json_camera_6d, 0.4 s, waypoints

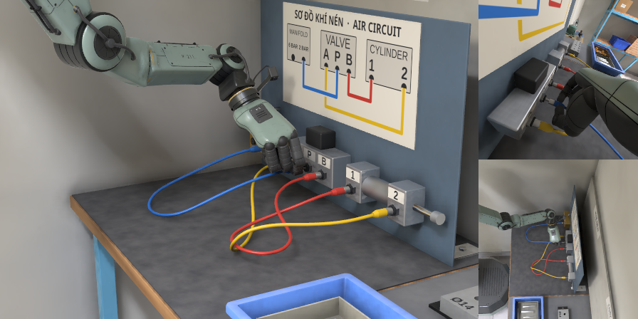R 104 28 1559, 29 87 40, 43 25 -87, 0, tips 20 45 128, 24 70 131, 8 54 76, -14 52 67. Base. Camera 556, -2 -96 -29
{"arm": {"position": [0.104, 0.028, 1.559], "rotation": [0.853, -0.422, 0.306, 0.435, 0.251, -0.865], "gripper": 0.000, "thumb": [0.020, 0.045, 0.128], "index": [0.024, 0.070, 0.131], "middle": [0.008, 0.054, 0.076], "ring": [-0.014, 0.052, 0.067]}, "base": [0.000, 0.000, 0.000]}

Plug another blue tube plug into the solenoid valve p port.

{"arm": {"position": [0.114, 0.025, 1.568], "rotation": [0.843, -0.433, 0.320, 0.453, 0.250, -0.856], "gripper": 0.001, "thumb": [0.027, 0.068, 0.114], "index": [0.030, 0.046, 0.114], "middle": [0.008, 0.054, 0.076], "ring": [-0.013, 0.051, 0.069]}, "base": [0.000, 0.000, 0.000]}
